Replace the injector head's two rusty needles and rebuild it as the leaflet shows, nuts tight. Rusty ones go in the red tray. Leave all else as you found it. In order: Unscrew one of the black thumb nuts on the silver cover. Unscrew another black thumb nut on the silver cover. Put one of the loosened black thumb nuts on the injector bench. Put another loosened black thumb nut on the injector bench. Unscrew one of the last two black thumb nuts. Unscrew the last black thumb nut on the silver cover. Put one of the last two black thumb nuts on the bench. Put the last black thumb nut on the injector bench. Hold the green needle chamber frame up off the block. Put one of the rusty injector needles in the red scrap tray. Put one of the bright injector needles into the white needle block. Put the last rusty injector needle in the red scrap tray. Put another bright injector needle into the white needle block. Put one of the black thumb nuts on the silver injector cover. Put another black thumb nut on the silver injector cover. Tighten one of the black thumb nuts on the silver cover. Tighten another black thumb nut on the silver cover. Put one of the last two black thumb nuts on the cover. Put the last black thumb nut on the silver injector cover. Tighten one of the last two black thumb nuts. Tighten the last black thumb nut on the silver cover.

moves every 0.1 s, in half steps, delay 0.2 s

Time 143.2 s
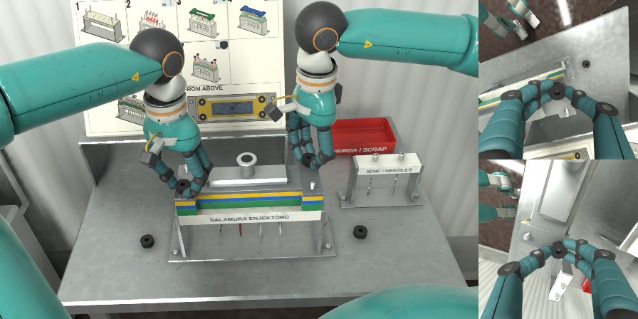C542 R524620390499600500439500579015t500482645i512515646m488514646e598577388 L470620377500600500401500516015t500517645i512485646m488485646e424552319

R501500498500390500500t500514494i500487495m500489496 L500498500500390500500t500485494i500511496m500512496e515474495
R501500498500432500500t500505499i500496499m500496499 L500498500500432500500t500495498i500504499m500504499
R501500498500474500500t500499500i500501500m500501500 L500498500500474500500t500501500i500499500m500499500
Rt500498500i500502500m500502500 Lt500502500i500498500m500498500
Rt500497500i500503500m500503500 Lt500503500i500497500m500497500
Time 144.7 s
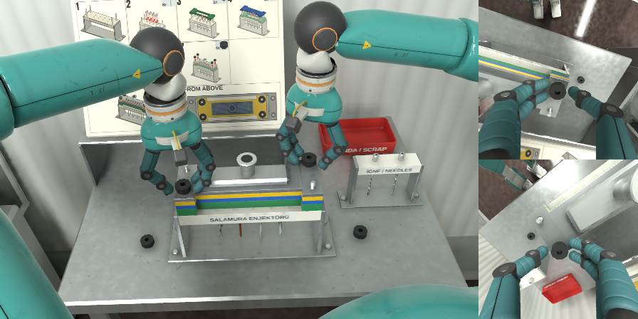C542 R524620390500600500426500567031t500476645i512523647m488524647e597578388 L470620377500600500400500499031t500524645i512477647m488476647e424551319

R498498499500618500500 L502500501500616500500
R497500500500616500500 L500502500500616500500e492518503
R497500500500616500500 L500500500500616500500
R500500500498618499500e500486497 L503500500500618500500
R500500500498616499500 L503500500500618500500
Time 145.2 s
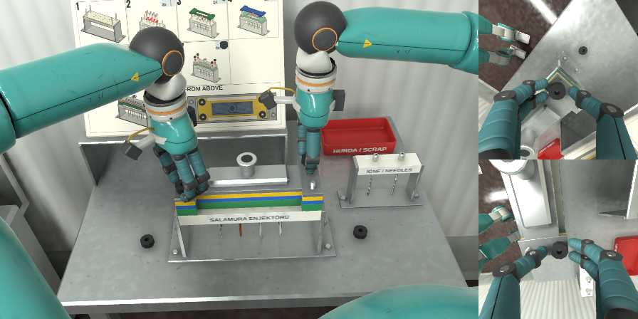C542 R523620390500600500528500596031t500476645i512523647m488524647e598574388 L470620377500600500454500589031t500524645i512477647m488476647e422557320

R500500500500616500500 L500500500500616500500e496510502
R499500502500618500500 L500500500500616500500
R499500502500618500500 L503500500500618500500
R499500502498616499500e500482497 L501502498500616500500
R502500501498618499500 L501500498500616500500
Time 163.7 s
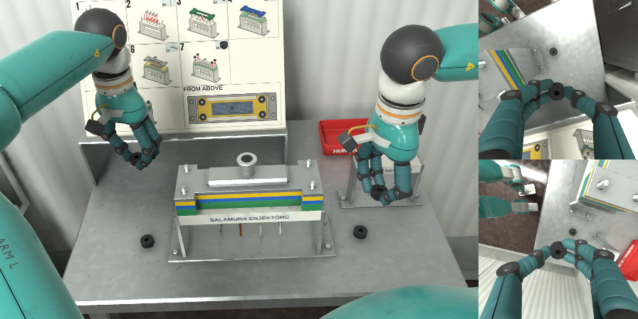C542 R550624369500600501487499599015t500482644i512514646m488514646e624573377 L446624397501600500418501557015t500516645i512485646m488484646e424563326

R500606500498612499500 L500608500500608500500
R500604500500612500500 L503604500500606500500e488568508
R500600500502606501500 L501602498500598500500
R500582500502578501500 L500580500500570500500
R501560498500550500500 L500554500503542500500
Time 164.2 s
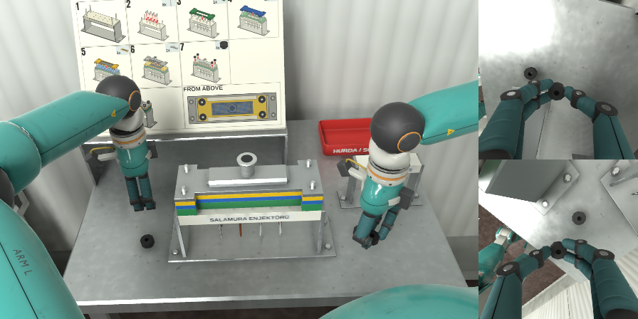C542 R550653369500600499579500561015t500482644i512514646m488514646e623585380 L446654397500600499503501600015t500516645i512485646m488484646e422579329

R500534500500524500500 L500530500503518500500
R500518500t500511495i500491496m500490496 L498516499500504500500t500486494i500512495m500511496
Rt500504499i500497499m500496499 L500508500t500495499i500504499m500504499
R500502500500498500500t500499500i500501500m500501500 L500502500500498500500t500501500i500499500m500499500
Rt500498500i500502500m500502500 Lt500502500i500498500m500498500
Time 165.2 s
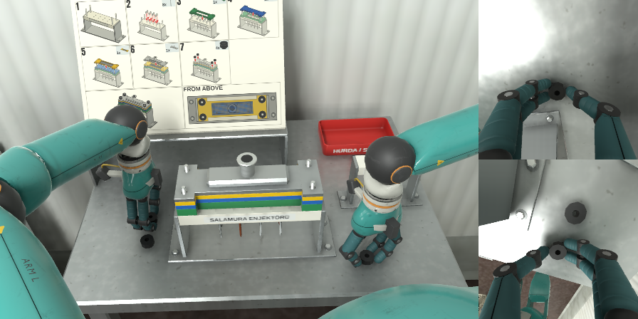C542 R550663369500600499591500542026t500476645i512519646m488519646e623590381 L446662398500600500521500598026t500522645i512479647m488479646e422584330

Ri500502500 Lt500501500
hold
R500496500500498500500 L500496500500498500500
R500478500500496500500 L500478500
R499458502500488500500t500503500i500496500m500497500 L501454498500498500500t500505500i500496500m500496500
R499446504502456501500m500496500 L503422490500492500500t500513500i500487500m500487500
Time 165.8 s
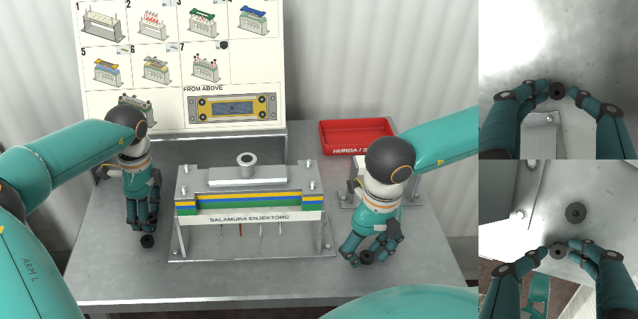C542 R550662369500600499590500543031t500475645i512524646m488523646e623589380 L446661398500600500520500598031t500524645i512477647m488476646e422583329

R498440506500422500500t500503500i500496500e501460496 L506398484500488500500t500521500i500480500m500480500
R498438506500404500500t500503500i500496500m500496500 L507386482500486500500t500518500i500481500m500482500
R499440507500396500500t500503500i500496500m500496500 L508388481498484499500i500488500m500488500
R498442509500392500500t500503500 L513394479498484499500
R498442509500392500500t500501500i500499500m500499500 L522400480500486500500
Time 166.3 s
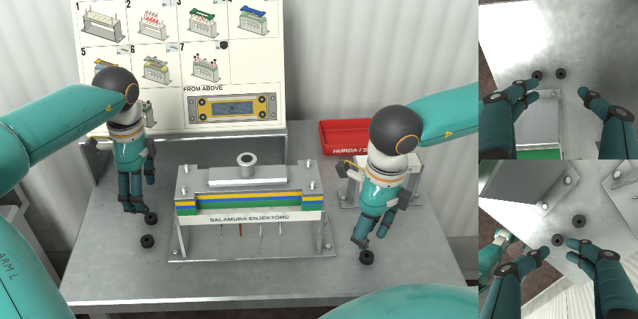C542 R549646370500600500549500587022t500479645i512519646m488519646e624580379 L447637394500600500510500599070t500544646i512457647m488458647e420569324

R498442509500392500500t500508498i500494498m500494498 L547424479500490500500
R499440510500394500500t500501500i500498500m500499500e500476497 L572450483500492500500
R499440510500392500500t500508497i500493498m500493498e498476496 L595476484497496500500e535470517
R498442509500392500500t500498501i500503501m500503501e496484499 L611492484e543478526
R498442509500394500500t500497502i500503501m500503501e493488502 L618498485e548484530
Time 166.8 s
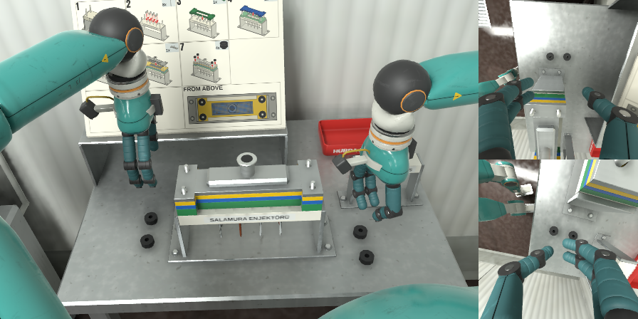C542 R549630372500600500452500588012t500484644i512514646m488514645e624575378 L460616388500600501500499600075t500547646i512454647m488454646e425558324

R498446509500400500500e493490502 L615504485
R498454509500414500500t500498501 L604522489
R499464507500432500500 L589542494
R499476504500454500500 L562554498
R499486502500472500500 L538560498
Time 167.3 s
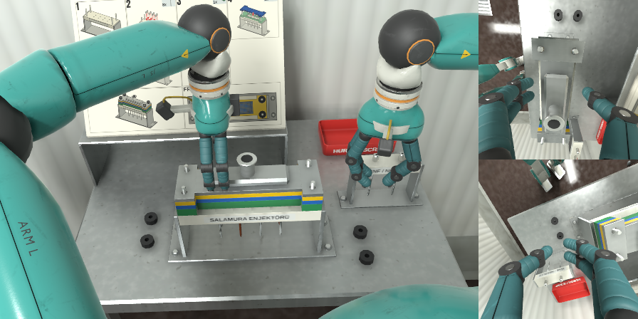C542 R549615375500600500401500516017t500482645i512516646m488516646e622572379 L490619384499600499500501600075t500547646i512454647m488454646e438557333

R499494502 L518550500501500498500
L506532500
L500514500
hold
hold
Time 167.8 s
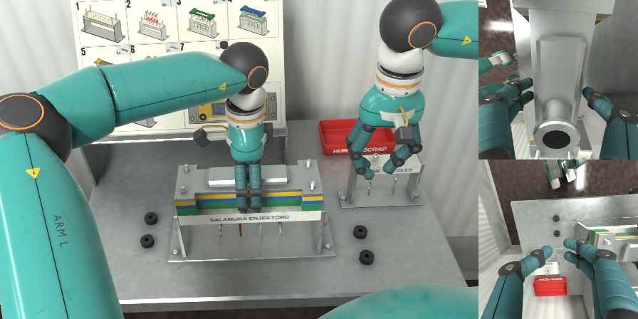C542 R548612375500600500400500499017t500482645i512516646m488516646e622572379 L498631384500600500500500600075t500547646i512454647m488454646e441562336

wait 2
Lt500495500i500505500m500505500
hold
Lt500495500m500505500
Lt500495500i500505500m500505500
Lt500495500i500505500m500505500
Lt500495500i500505500m500505500
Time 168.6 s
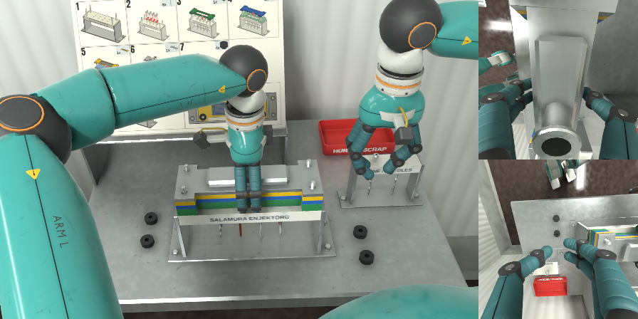C542 R548612375500600500400500499017t500482645i512516646m488516646e622572379 L498631384500600500500500600066t500542646i512459647m488459646e441562336

Lt500495500i500505500m500505500
Lt500495500i500505500m500505500
Lt500495500i500500499m500499500
R500500500500498500500 Lt500484496i500512498m500512498
Lt500469489i500525494m500525494
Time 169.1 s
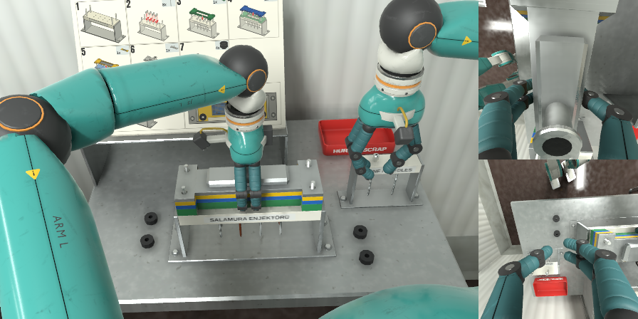C542 R548612375500600500400500499017t500482645i512516646m488516646e622572379 L498631384500600500500500600055t500536646i512463647m488463647e441562336

Lt500458481i500536489m500536489
L500490500
L500474500t500458480i500536488m500536488
L500448500
L502418501
L501406498
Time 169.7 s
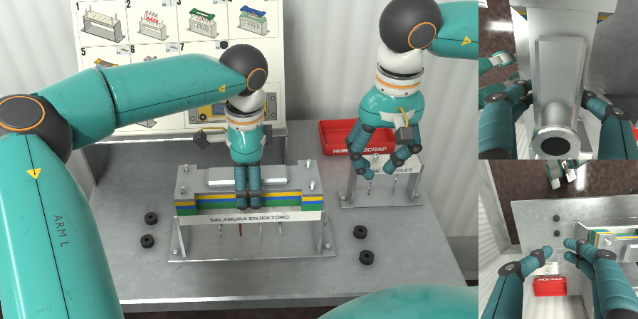C542 R548613375500600500400500498017t500482645i512516646m488516646e621573379 L497629384500600499500501600051t500533645i512465647m488465646e441561336

L501426498
R490500502 L494456500
R471502509 L479480500
R449502517 L456488502
R428502523 L426490503
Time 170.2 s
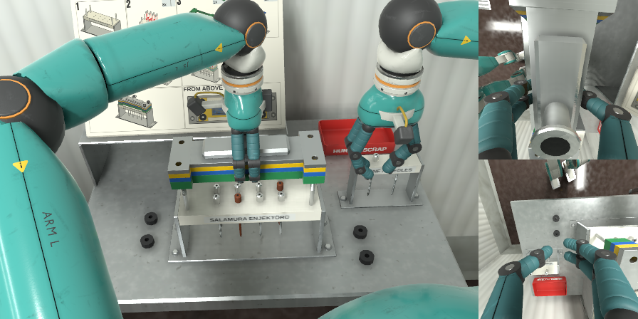C542 R547612376500600500400500498017t500482645i512516646m488516646e618573381 L496614384500600500500500600051t500533645i512465647m488465646e441555333

R418502525 L405490503e448504469
R414502527 L392490503e446504465
R417504527 L388488505e447508463
R420506523e417514514 L388488505e455506464
R423510519e416536512 L388488505e460506466
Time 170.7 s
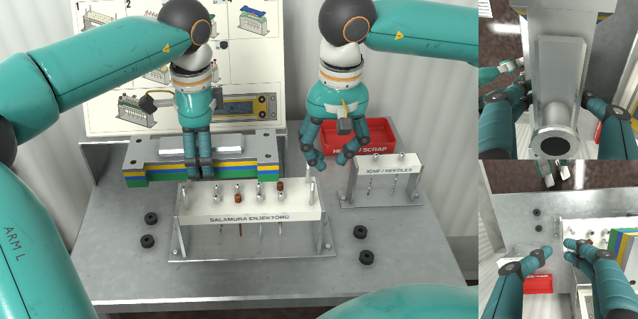C542 R526613383500600499400500498017t500482645i512516646m488516646e596575388 L473614386500600500500500600051t500533645i512465647m488465646e426557325

R429516513e416558510 L387486506e465508467
R444518507e425566505 L397488504e473508477
R463514503500502500500e445558500 L408488503e477506481
R482508500e467538498 L431488501e485504487
Re488516498 L457488501e495500493
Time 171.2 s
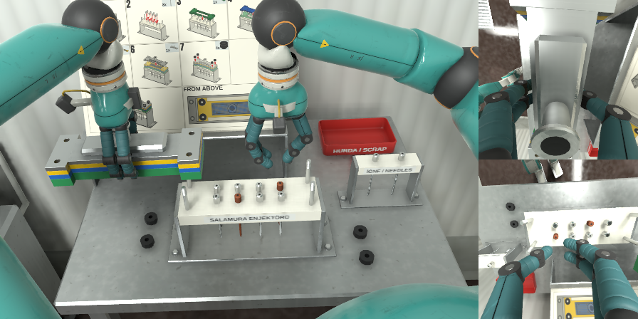C542 R507616387500600499400500498017t500482645i512516646m488516646e576589390 L442613388501600500500500600051t500533645i512465647m488465646e417560317

R501500498 L480488502e498500496
L494488500e501496498
Le503494500
hold
hold
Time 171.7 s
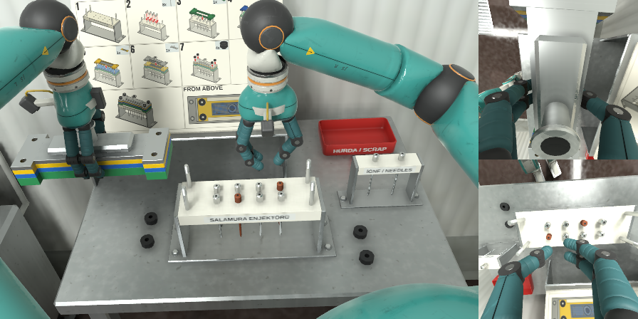C542 R505617388500600499400500499017t500482645i512516646m488516646e574590390 L433613389500600500500500600051t500533645i512465647m488465646e416561316

L501490498
hold
hold
hold
L503486497
hold
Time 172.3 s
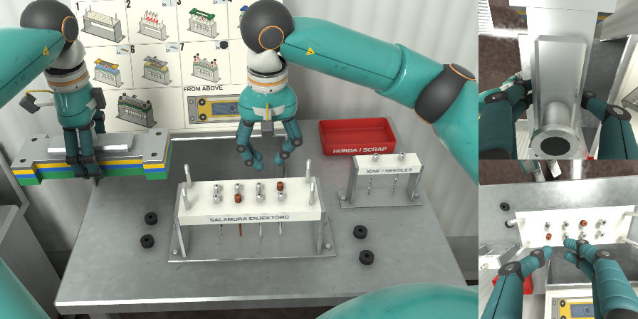C542 R505617388500600499400500499017t500482645i512516646m488516646e574590390 L433613389500600500500500600051t500533645i512465647m488465646e416561316

hold
hold
R507508501500514503500e519498503
R516518500500532506500e539492504
R527530499499550510500e564484505
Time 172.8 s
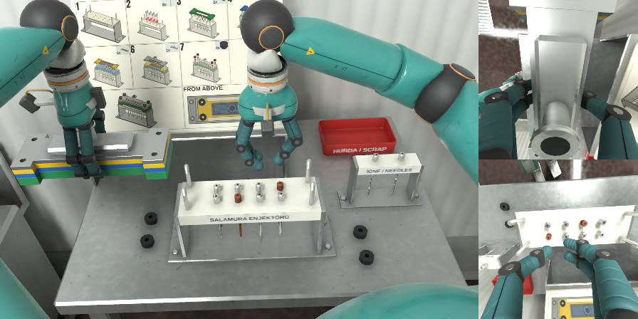C542 R506618388499600500400499503017t500482645i512516646m488516646e575590390 L433613389500600500500500600051t500533645i512465647m488465646e416561316

R531538500498560512500e577482502 L504488498
R524542499497546510500e555496500
R514538499498526506500
R507532498499512502500
R503520500t500504500i500496500m500496500
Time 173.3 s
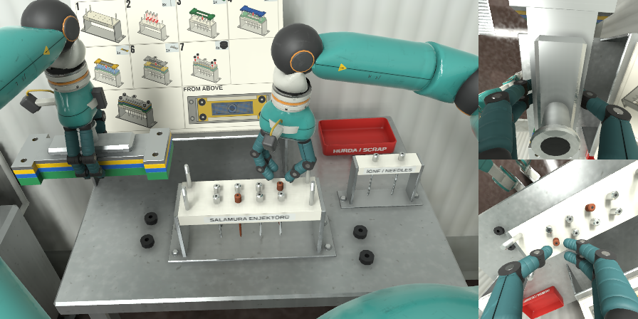C542 R511628388491600500410492543017t500482645i512516646m488516646e590589390 L434613389500600500500500600051t500533645i512465647m488465646e416561316

R501508498t500505500
Ri500495500m500496500
Rt500505500i500495500m500495500
Rt500505500i500495500
Rt500499500i500500499m500495500
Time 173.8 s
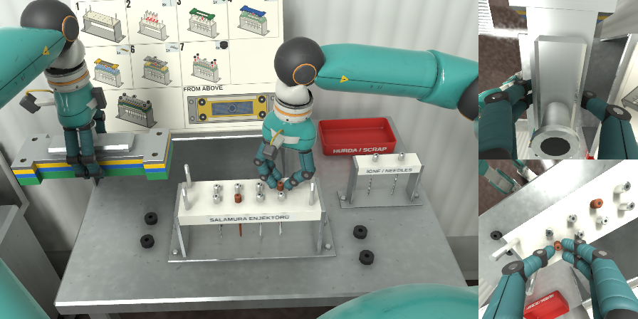C542 R512631388491600500411492544008t500487646i512512647m488512646e590590390 L434613389500600500500500600051t500533645i512465647m488465646e416561316

R501500498t500499499i500500499m500495500
Rm500495500
Rt500503499i500498500m500500499
Rt500507498i500495499m500499498 L501488498
Rt500510497i500493498m500497498
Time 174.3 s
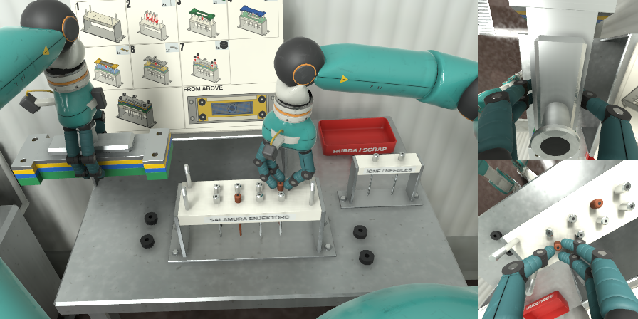C542 R512631388491600500411492544005t500487645i512512646m488506646e590590390 L434613389500600500500500600051t500533645i512465647m488465646e416561316

Ri500492497
R501494498
R501474498i500490496m500498499
R501446498
R501416498e493446496
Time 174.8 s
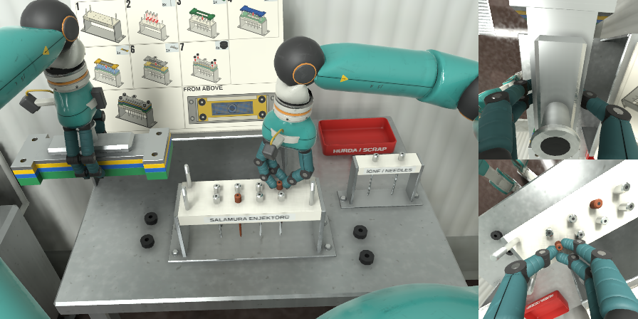C542 R512629388491600500410492544000t500491645i512512647m488503644e590589390 L434613389500600500500500600051t500533645i512465647m488465646e416561316

R501396498e494422492
R501386498e492416488
R506392502500502500500e497420485
R524416521500518503500e520444486
R549448544501536508500e549476489
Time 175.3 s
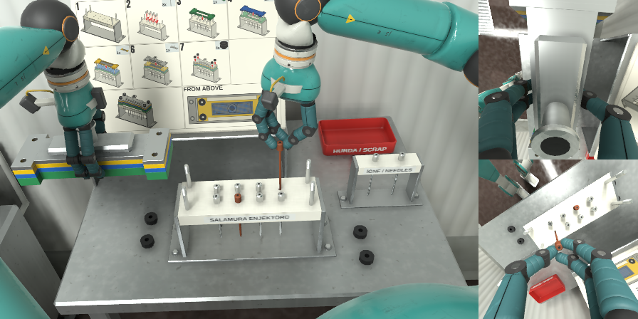C542 R512602388491600500411492544000t500491645i512512647m488503644e588570388 L434613389500600500500500600051t500533645i512465647m488465646e416561316

R572480567501552511500e581496488
R585508583500564513500
R584520587500566516500
R575532585497560516500
R568542584497554516500
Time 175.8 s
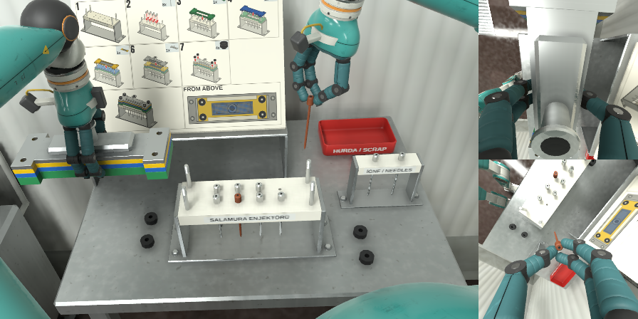C542 R530597407482598507444484581000t500491645i512512647m488503644e608569384 L434613389500600500500500600051t500533645i512465647m488465646e416561316

R562552582497548516500
R559556582497544516500
R558556583497544516500
R556556582494544516500
R555558581493542518500
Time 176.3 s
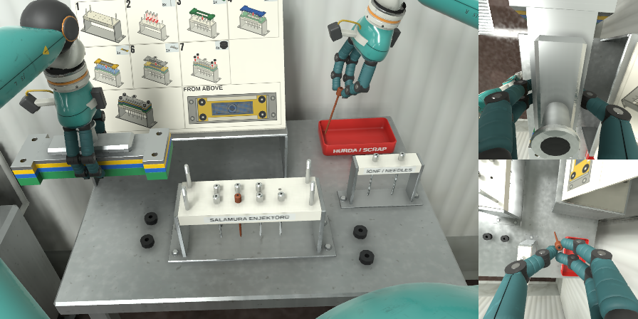C542 R547612431471595514490483598000t500491645i512512647m488503644e622577380 L434613389500600500500500600051t500533645i512465647m488465646e416561316

R553558579493542518500
R551554575491540516500
R539540556492530512500
R524524534496518507500
R511508515500508503500
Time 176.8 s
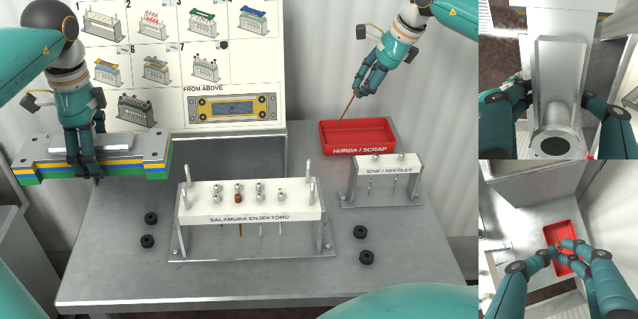C542 R560626452463591517528493596000t500491645i512512647m488503644e624585380 L434613389500600500500500600051t500533645i512465647m488465646e416561316

R503500503
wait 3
Rt500505498
hold
R503498497
hold
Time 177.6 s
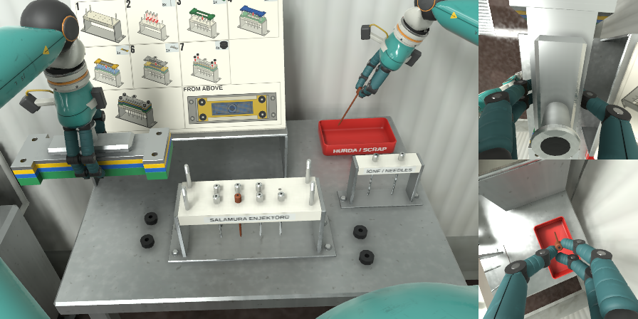C542 R561628454463591519531493595000t500491645i512512647m488503644e624585380 L434613389500600500500500600051t500533645i512465647m488465646e416561316

hold
hold
R503514497
R504530495
R510546495499502502500
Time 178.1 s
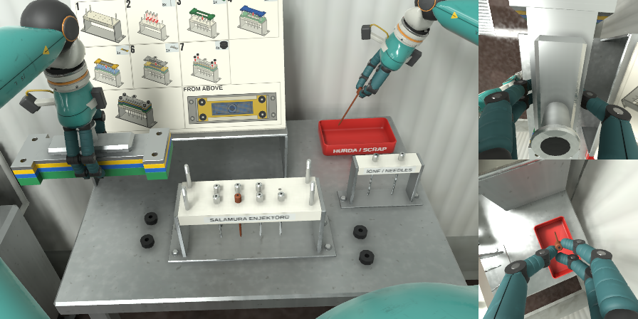C542 R561629453462591519531493595000t500491645i512512647m488503644e624586380 L434613389500600500500500600051t500533645i512465647m488465646e416561316

R515552497
R526546501
R535534506
R539536510
R538544511
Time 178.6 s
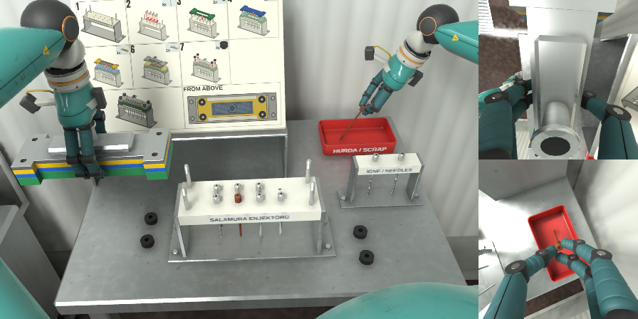C542 R567641454462591518532494595000t500491645i512512647m488503644e627590378 L434613389500600500500500600051t500533645i512465647m488465646e416561316

R525552508
R510556506501500498500i500489496
R499550504
R493540502
R494528500i500501501m500501501
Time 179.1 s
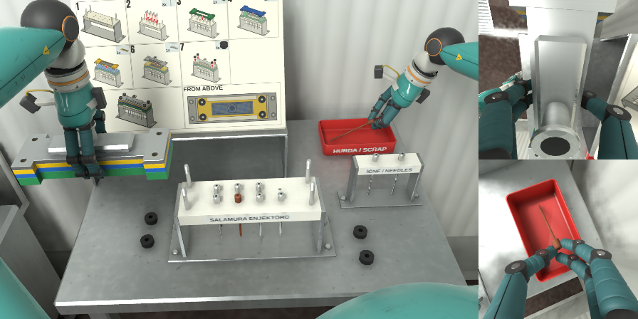C542 R572655456462591519532494595000t500493644i512505644m488503644e627596378 L434613389500600500500500600051t500533645i512465647m488465646e416561316

R497518500i500502501
R497506500502498501500t500499500i500504501m500503501
R500500500t500493501i500508501m500508501
R501498498500500500500t500489502i500511502m500512502
hold
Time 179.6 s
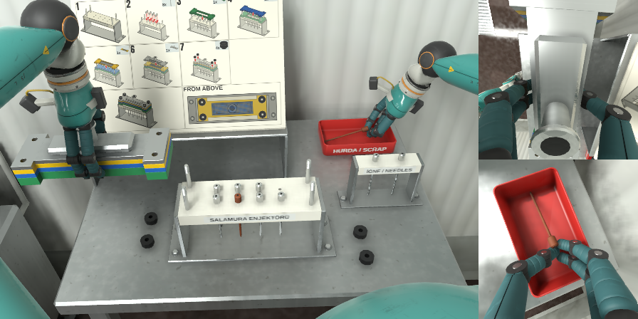C542 R570659457462591519531493595000t500492644i512507645m488506645e626599378 L434613389500600500500500600051t500533645i512465647m488465646e416561316

hold
R501496498
R501478498
R501456496501498498500
R494436482504490495500
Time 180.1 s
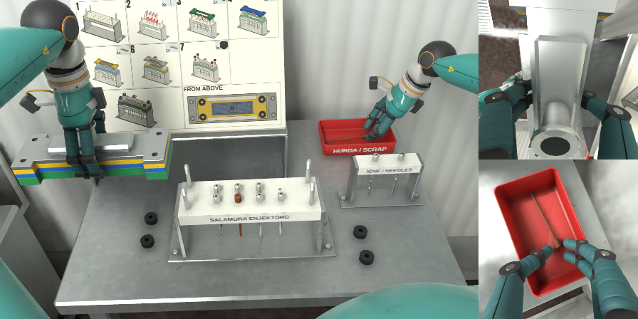C542 R570658456462591519531494595016t500483646i512516647m488516647e626598378 L434613389500600500500500600051t500533645i512465647m488465646e416561316

R488426461505480488500
R481422436507468480500
R473428414508458472500e516448487
R470432406507450470500
R470432403505448470500
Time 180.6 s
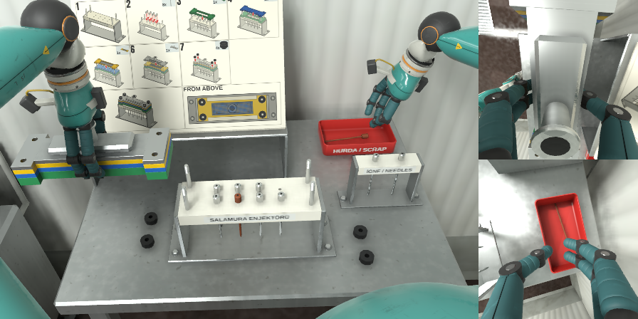C542 R566639443472595516507485599016t500483646i512516647m488516647e631586375 L434613389500600500500500600051t500533645i512465647m488465646e416561316

R473438406502450470500
R474446404499450473500
R483472406495454478500
R492498414496460480500
R499512436496472489500
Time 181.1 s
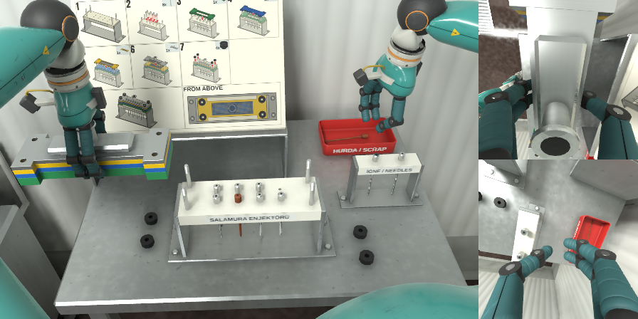C542 R560625417491599511458487590016t500483646i512516647m488516647e630579375 L434613389500600500500500600051t500533645i512465647m488465646e416561316

R501510459497482495500
R501506477
R501502493498498499500
R501500498
hold
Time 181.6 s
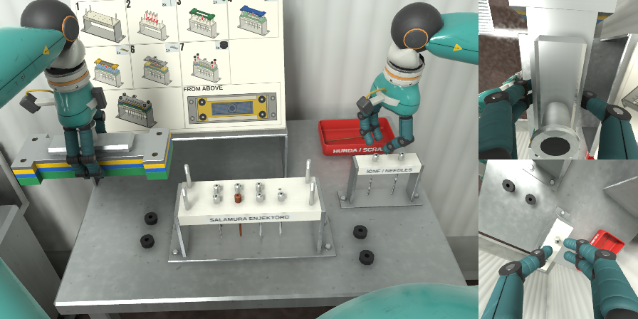C542 R559627407496600508444491583016t500483646i512516647m488516647e631579374 L434613389500600500500500600051t500533645i512465647m488465646e416561316

hold
R501506498
R500514497
R500524494
R501532493
R500528494
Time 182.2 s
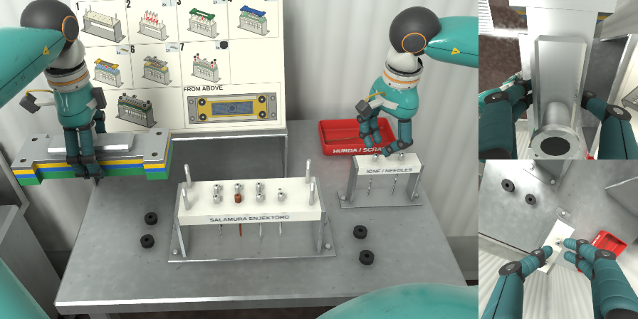C542 R559630407497600508444492583016t500483646i512516647m488516647e631580375 L434613389500600500500500600051t500533645i512465647m488465646e416561316

R501518496t500505500i500495500m500495500e500500500
R500508497t500506500e501494498
Ri500494500m500494500
Rt500506500i500494500m500494500
Rt500506500i500494500m500494500
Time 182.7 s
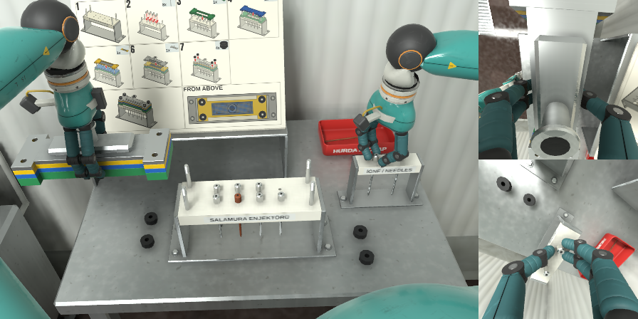C542 R559634406496600508444492583007t500488646i512512647m488512647e631580374 L434613389500600500500500600051t500533645i512465647m488465646e416561316

Rt500506500i500494500m500499500
Rt500503499i500498499m500497499
Rt500505496i500496497m500495497
R501496498t500503498i500498498m500495498
R501476498t500503498
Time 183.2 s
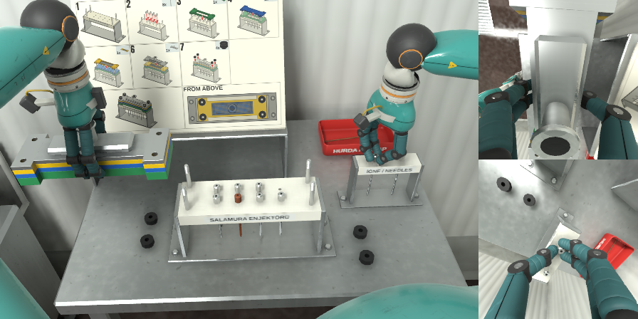C542 R559634406496600508444492583000t500491646i512508647m488509647e631580374 L434613389500600500500500600051t500533645i512465647m488465646e416561316

R501450498
R501422498
R501402498
R501394498
R497396497500502500500
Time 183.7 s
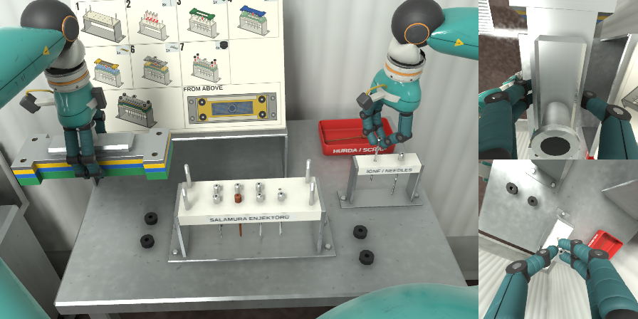C542 R559619407496600508444491583000t500491645i512508647m488509647e630576374 L434613389500600500500500600051t500533645i512465647m488465646e416561316

R481412494500514500500
R457430492500528500500e450462518
R423458489498550499500e428452523
R397482486500570500500e406454527
R389494476500580500500i500497499e402458522
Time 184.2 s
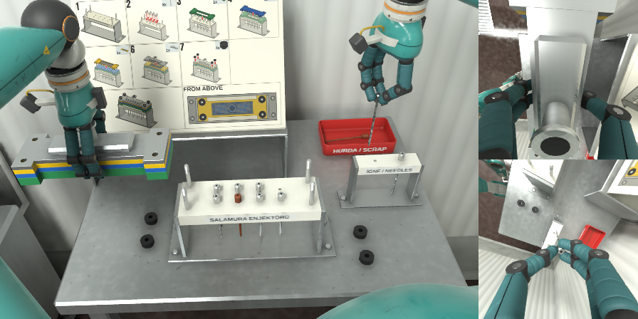C542 R549597405498600508464492593000t500491645i512508647m488509647e618566379 L434613389500600500500500600051t500533645i512465647m488465646e416561316

R394494467500584500500t500504498m500496498e402452511
R404496452500586500500t500505498i500496499m500495498e410462504
R414500440500586500500e418474501
R424502432502586501500i500496498e427476496
R436506433502580501500e438478492
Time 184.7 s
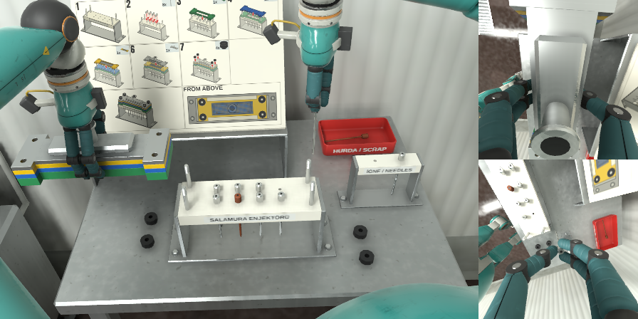C542 R521596395506600507541492591000t500491645i512508647m488508647e591555382 L434613389500600500500500600051t500533645i512465647m488465646e416561316

R461516453499552502500
R486524480499522502500
R498518496i500497499m500496498
Rt500504499i500498500m500497499
hold
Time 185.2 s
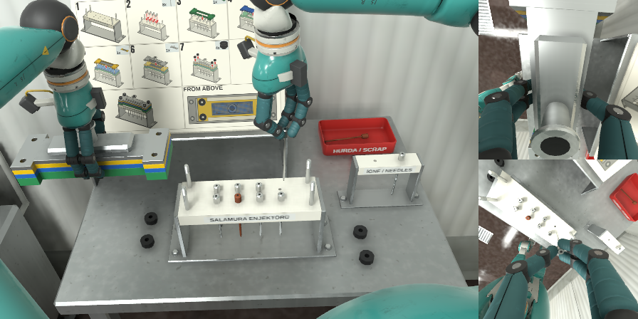C542 R512601385507600505573492567000t500491645i512507646m488508647e582553382 L434613389500600500500500600051t500533645i512465647m488465646e416561316

Ri500498499
hold
hold
hold
R500502500
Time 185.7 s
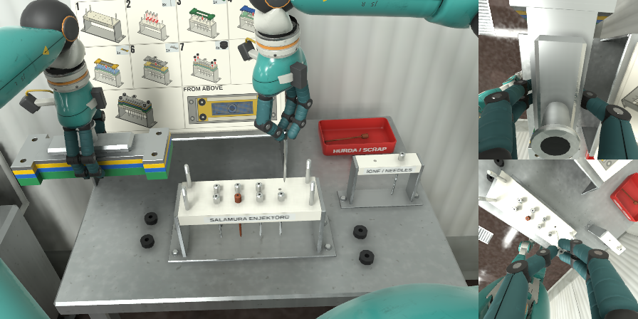C542 R512601385507600504573492568000t500491646i512508647m488509647e582554382 L434613389500600500500500600051t500533645i512465647m488465646e416561316

R497506500
R493512502
R493516502500502500500
R496518502
R497516503
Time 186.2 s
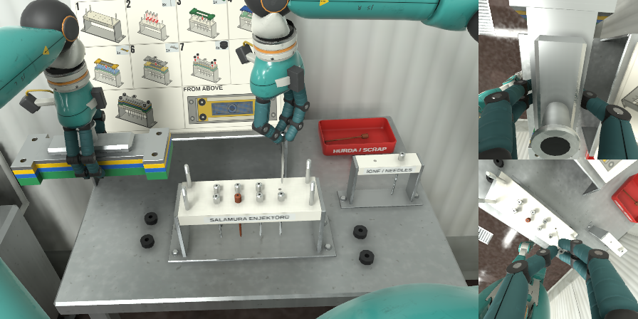C542 R510603386507600504574492567000t500491646i512508647m488509647e581555383 L434613389500600500500500600051t500533645i512465647m488465646e416561316

R500514500
R501510498
hold
R501504498t500504498i500497499m500496498
hold
Rt500505498i500496499m500495498
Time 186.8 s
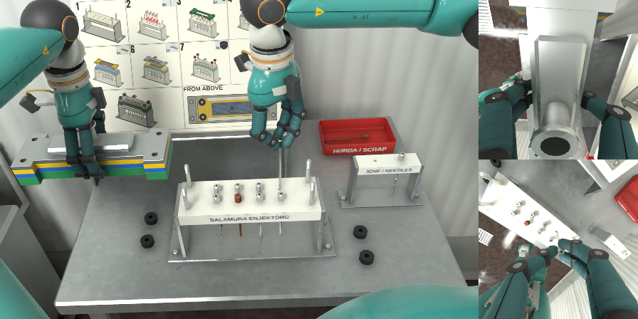C542 R510606387507600504574492567000t500492645i512508646m488508646e581556383 L434613389500600500500500600051t500533645i512465647m488465646e416561316

R501500498
R503488497
R504476495
R510470495t500503499i500498499m500497499
R512474495
R510484495
hold
